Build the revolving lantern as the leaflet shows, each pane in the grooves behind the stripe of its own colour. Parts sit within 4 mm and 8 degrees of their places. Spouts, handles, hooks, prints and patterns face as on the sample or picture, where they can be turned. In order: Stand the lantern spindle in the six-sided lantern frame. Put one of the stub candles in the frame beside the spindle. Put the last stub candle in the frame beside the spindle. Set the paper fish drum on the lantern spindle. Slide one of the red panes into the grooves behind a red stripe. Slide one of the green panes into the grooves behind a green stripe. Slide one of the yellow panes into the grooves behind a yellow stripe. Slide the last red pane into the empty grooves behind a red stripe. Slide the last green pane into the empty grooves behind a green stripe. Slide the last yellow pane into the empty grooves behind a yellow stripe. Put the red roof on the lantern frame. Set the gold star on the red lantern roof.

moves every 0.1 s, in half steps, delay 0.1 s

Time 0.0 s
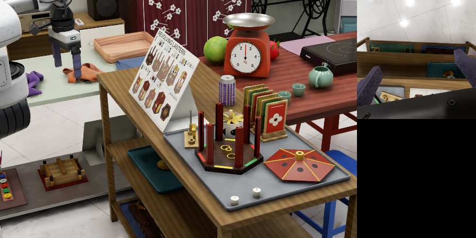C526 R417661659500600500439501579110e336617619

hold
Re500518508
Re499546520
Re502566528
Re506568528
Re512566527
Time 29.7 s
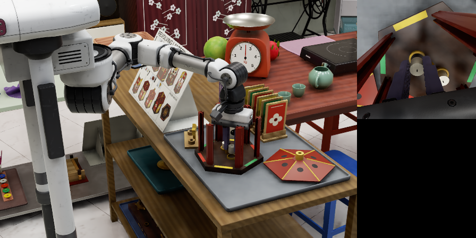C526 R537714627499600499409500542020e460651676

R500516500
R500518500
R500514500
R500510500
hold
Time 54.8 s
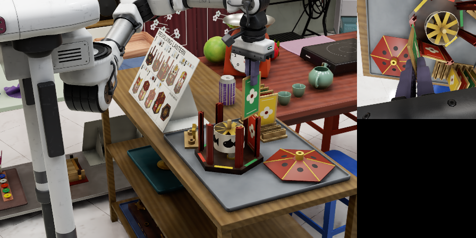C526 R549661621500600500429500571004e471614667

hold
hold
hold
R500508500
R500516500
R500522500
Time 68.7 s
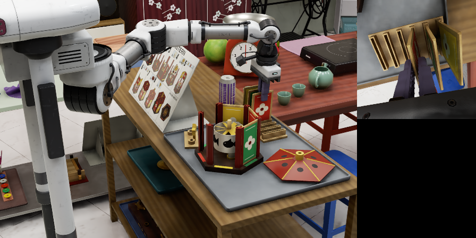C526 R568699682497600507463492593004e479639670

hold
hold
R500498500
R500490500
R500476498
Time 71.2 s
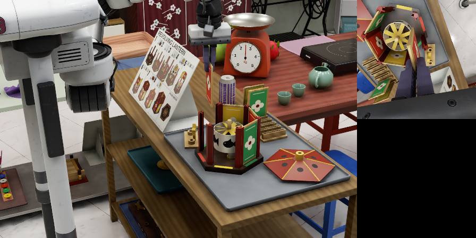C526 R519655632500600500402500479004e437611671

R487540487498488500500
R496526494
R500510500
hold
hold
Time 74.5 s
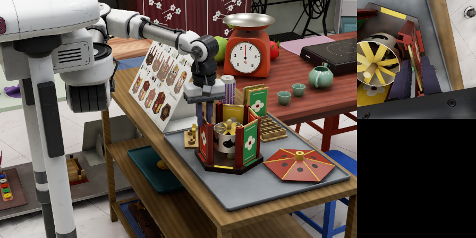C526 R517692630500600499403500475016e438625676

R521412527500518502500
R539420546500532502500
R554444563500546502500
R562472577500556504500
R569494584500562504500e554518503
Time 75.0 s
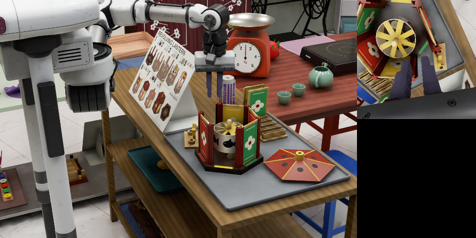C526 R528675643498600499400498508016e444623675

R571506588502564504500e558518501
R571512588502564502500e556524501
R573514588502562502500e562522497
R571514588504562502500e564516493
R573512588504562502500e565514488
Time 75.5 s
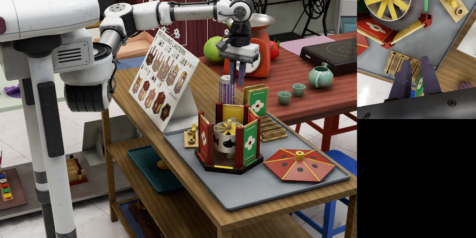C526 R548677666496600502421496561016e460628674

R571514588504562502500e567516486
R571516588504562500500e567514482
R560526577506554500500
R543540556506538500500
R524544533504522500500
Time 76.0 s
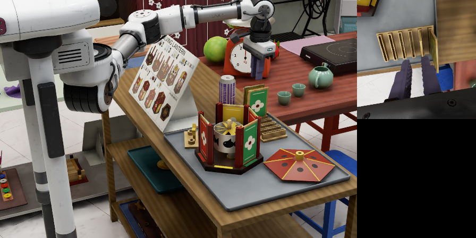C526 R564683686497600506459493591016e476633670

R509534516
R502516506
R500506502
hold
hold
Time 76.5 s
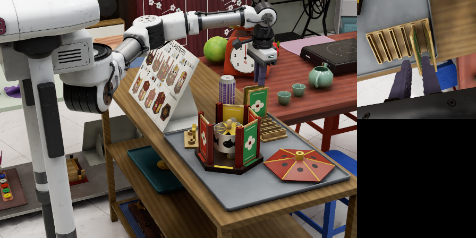C526 R565687688497600507463492592016e477636670

hold
R500508500
R500516500
R500530502
R500538504
R498540502
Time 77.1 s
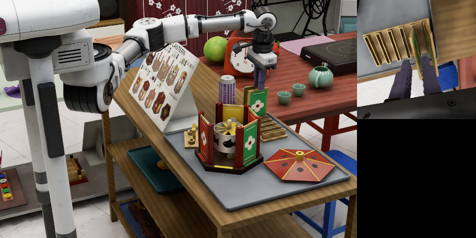C526 R565693688497600507463492592016e477639671

R498536502e494510502
R500526502e498504500
R500514502e498504500
hold
hold
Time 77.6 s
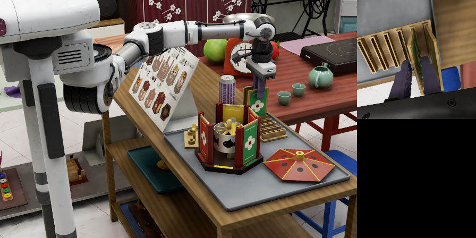C526 R565699689497600507463492592016e476641671

hold
R500500500500500500484
hold
R500500500
hold
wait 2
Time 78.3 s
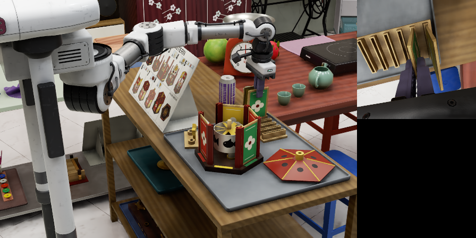C526 R565699689497600507463492592004e476641671

R500498500
R500488498
R500476498
R502462498
R502448496
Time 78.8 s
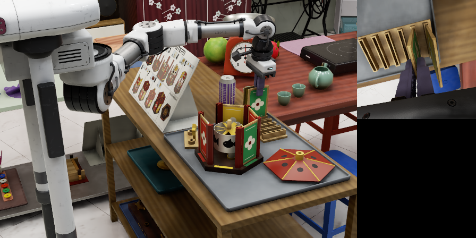C526 R565694689497600507463492592004e476639671

R497426488
R489408481500498500500e490450497
R474402469498492500500e474444499
R462408458498488500500
R447424447496486498500
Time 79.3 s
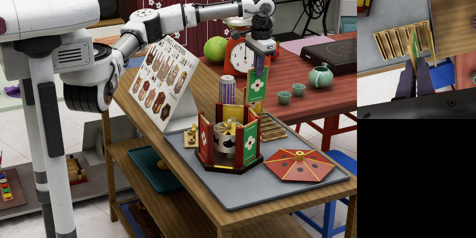C526 R561674683497600507459493591004e472627671

R434440437496482498500
R424456432494480498500e429474512
R420466428494478500500e424474508
R418474426494478500500e424480506
R418476426496478498500
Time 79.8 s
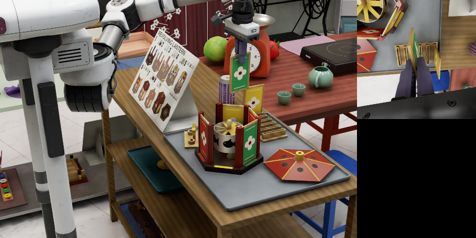C526 R543660666498600503444496583004e453620674

R420476426496478498500
R424482430494478498500
R439504445494484498500e446498499
R458526464496490500500
R479532481498494500500
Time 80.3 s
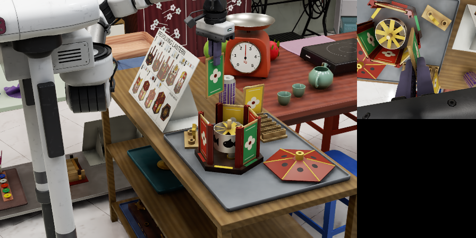C526 R524657650500600500431500572004e437619674

R494524492
R500512498
hold
hold
hold
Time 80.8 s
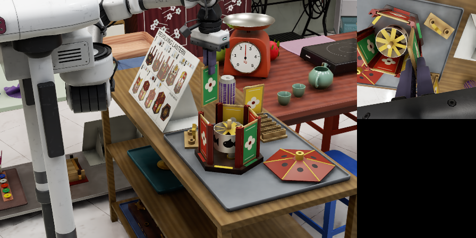C526 R522662648500600499429500571004e436621674

R500508502
R500516500
R500522500
R500524500
R500534500
R500546500e496516504
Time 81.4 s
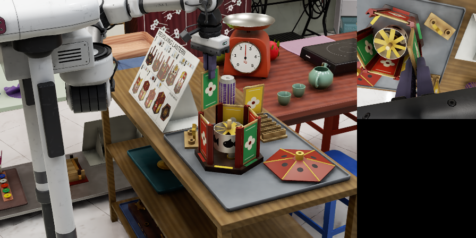C526 R522667648500600499429501571004e436624675

R500562500
R498576500
R500584500
R500582500e498536506
R500572500
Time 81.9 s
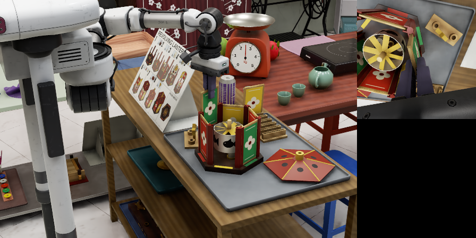C526 R522685648500600499430500571004e435633677

R500560500
R500540500
R500520500
R500506500
hold
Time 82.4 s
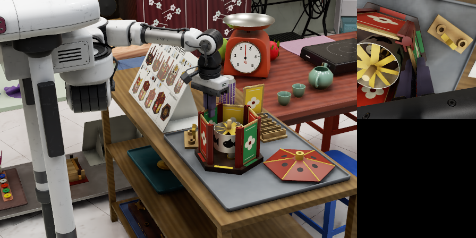C526 R522697648500600499429500571004e435638678

hold
R500502500500500500512
hold
hold
R500500500
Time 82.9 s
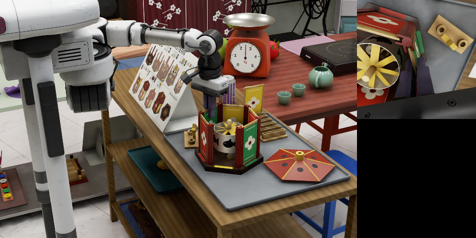C526 R522697648500600499429500571016e435638678

hold
hold
R500494500
R500484500
R504464506
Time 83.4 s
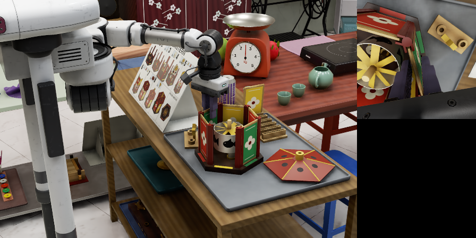C526 R522696648500600499429500571016e435637678

R513440513500504500500e510464495
R526436531502508502500
R543448552502512502500
R558470567502516502500
R564492575502518502500
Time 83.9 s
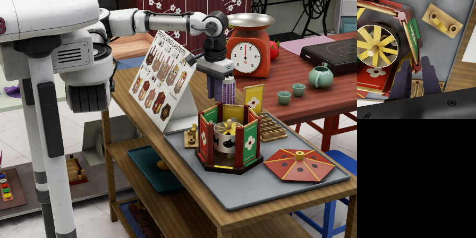C526 R529683657499600500434499576016e443631677

R566504577504520502500e560504499
R566506579504520502500e562498495
R566506579504520502500
R566508579504518502500
R566508579506518502500
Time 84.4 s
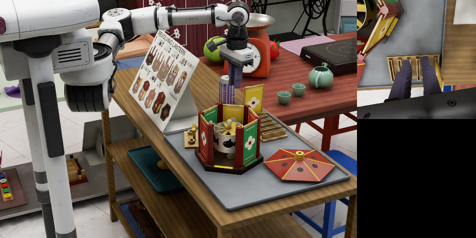C526 R549683679497600503450496587016e460633675

R566508579506520500500e571502482
R558510569504518500500
R543514554504512500500
R526518533504508500500
R513516517
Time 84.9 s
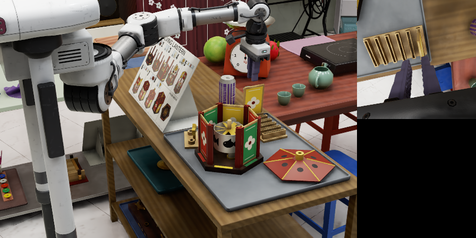C526 R562686694497600506462493592016e475635671

R504510506
R500506500
hold
hold
hold
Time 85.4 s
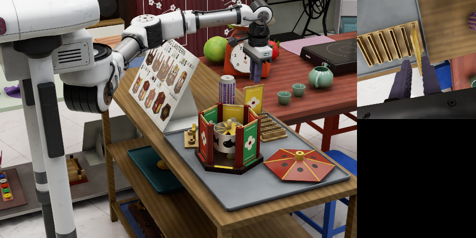C526 R563688695497600507463492593016e475636671

R500508502
R500518502
R498530502
R498536502
R498538504
R500536504
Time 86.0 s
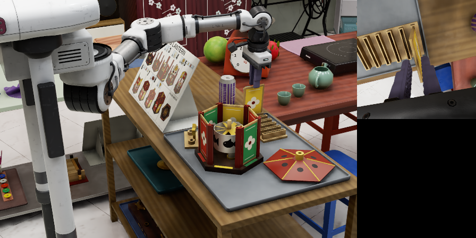C526 R562694695497600507463492593016e475640672

R500526502e498504500
R500514500
hold
hold
R500500500500500500484
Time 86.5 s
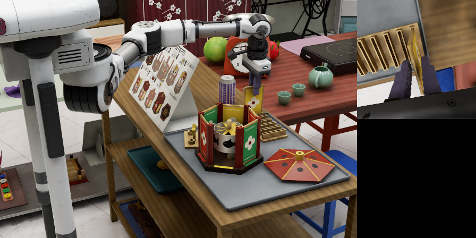C526 R562699696497600507463492592016e475641672

hold
hold
hold
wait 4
R500494500
R500482498
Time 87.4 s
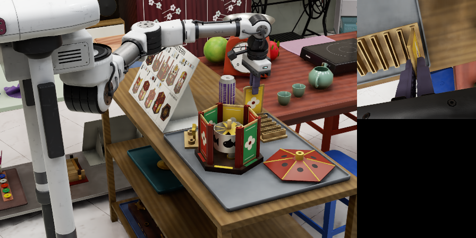C526 R562699696497600507463492593004e475640672

R502468498
R502456496
R501438490
R497416484500502500500
R492404468500506500500e490450497
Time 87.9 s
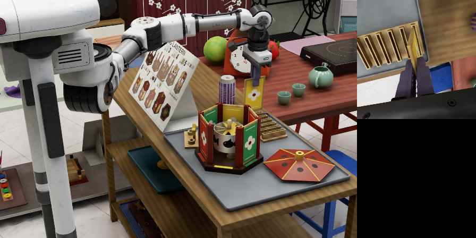C526 R563687694497600507463492593004e475634671

R485406451498510500500e480446497
R476420433498516500500
R469438418496520500500
R465456406496522500500
R460470400496524500500e460482506
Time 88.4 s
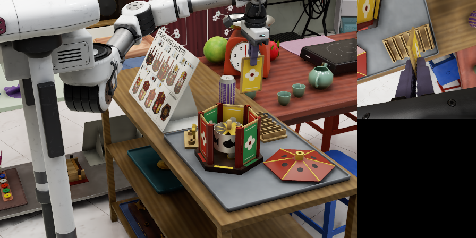C526 R557666678499600506475494597004e467624672

R458478396496524500500e462486506
R458482396496524500500e468492506
R458484396494526500500e476492503
R458484396494526500500
R458482394496524500500
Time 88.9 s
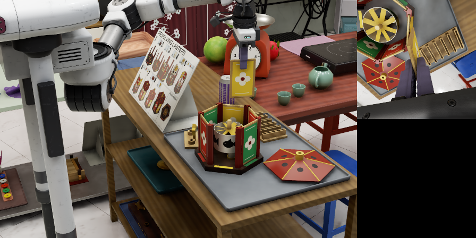C526 R545660651500600503498497600004e459621673

R458482394496524502500
R458484396496526502500e504488496
R458486398496526500500e508486494
R465498410496522500500e510494495
R474520433496516502500
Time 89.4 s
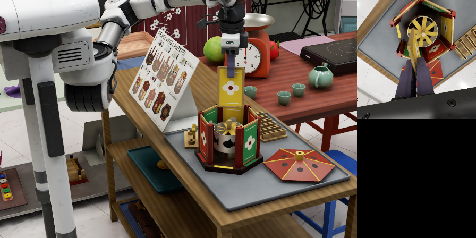C526 R533656624501600501520499598004e459618672

R486532461496508502500
R495528484
R500518496
R500508498
hold
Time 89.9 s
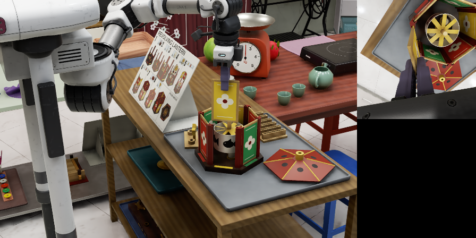C526 R531662616499600500526501597004e461621672

hold
hold
R500508500500502500500
R500516500
R500522500
R500524500
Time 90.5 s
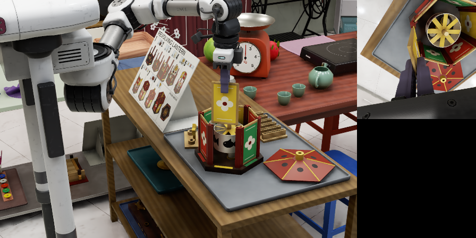C526 R531664616499600500526501596004e461623673

R500534500
R500546500e496518506
R500562502e494524508
R500576502e498534508
R500582500e500538508
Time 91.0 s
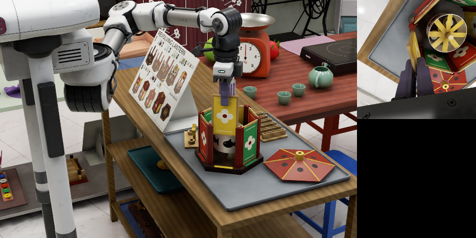C526 R530676616499600500526501596004e461629674

R500582498e500540508
R500572500e500536506
R500560500e500530504
R500540500e500516502
R500520500e498508502
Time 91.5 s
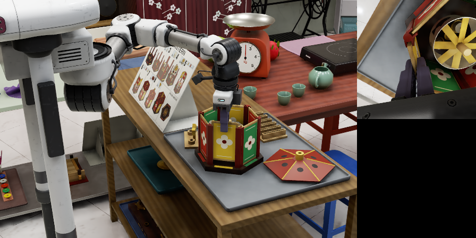C526 R530695616499600500526501596004e461637676

R500506500
hold
hold
R500500500500500500512
hold
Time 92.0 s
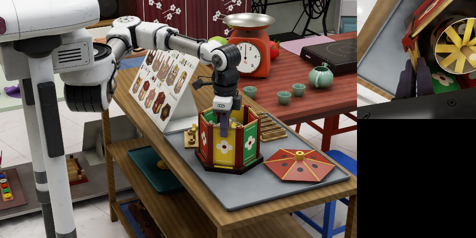C526 R530697616500600500526500596004e461637676

hold
hold
hold
hold
R500494500
R500482500
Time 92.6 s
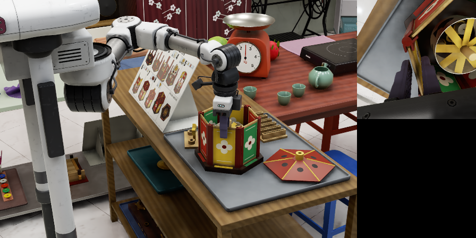C526 R530696616499600500526500596016e461637676

R506462500
R518440501
R542442502500500500528
R570462502e553478483
R590488503e571488476
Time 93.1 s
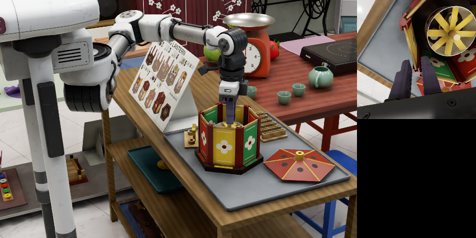C526 R539685617500600500526501596022e468632673

R600506505e579502472
R604516504e576508470
R606518504
R604520504
R602526504
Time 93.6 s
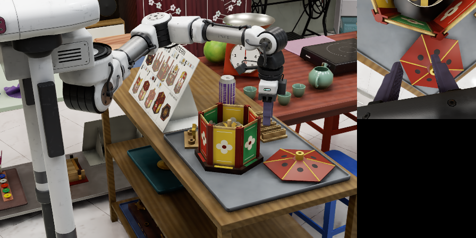C526 R569688617499600500526501596044e488634664

R594542505e566522458
R582564504e558530461
R562576503e542536470
R536578502
R516566501
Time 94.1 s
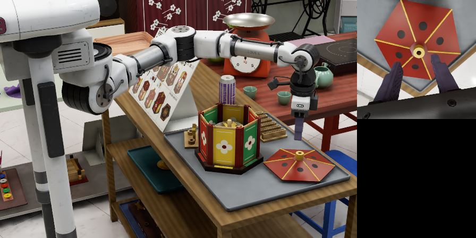C526 R585703617499600500526500596044e502642655

R506542502
R502520500
R500508500
hold
hold
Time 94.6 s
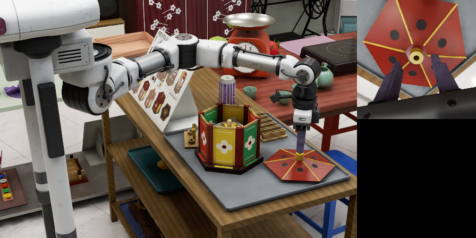C526 R586709618500600500526500596044e502646655

hold
R500508500
R500520500
R500532500
R500536500
R500530500500498500500e498512500
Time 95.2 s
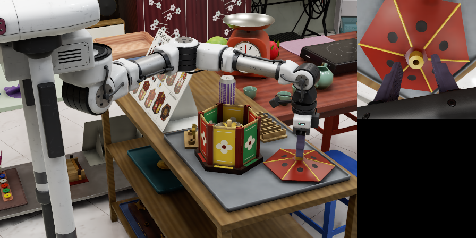C526 R586716618500600500526500597044e503649655

R500518500e498504500
Re500498500
R500504498
hold
R500496500500500500474
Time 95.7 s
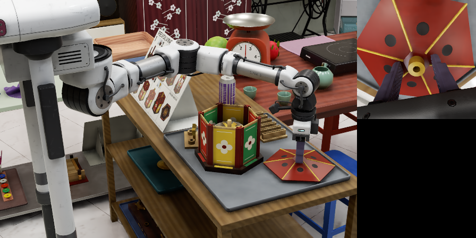C526 R586717618500600500525500597044e503650654

hold
hold
hold
hold
hold
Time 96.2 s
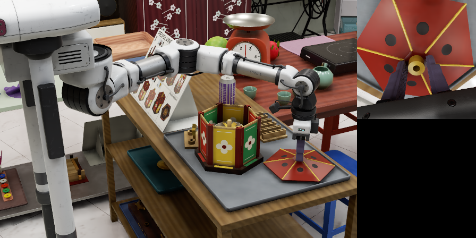C526 R586717618500600500525500597023e503649654

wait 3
R500488500
R500470500
R500440500
R500412500e498456500
R500396502e500444498
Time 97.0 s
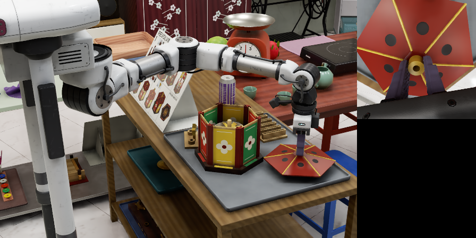C526 R586708618500600500525500597022e502644655

R496392502e496442498
R484394505500502500500e486446505
R468398510500504500500e473450514
R447410517500504500500e455456526
R427428524500504500500e440464537
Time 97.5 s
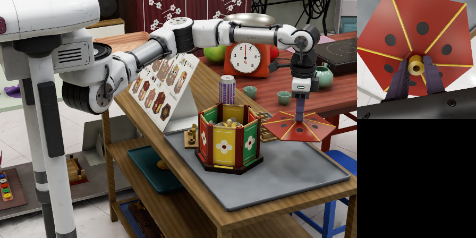C526 R579678620500600500527500596022e497630658

R412454531500506502500e422476546
R402474533498508502500e413488549
R396490534498508502500e408498547
R394498534500508500500e404504543
R394502534500508500500e398510540
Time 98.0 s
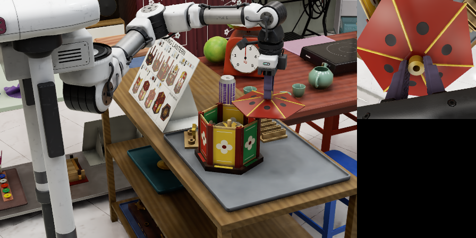C526 R557671628500600500533500594022e473627670

R400504532500506502500e402510531
R421518526498504502500e421516522
R447534517498504502500
R472534508
R490522503
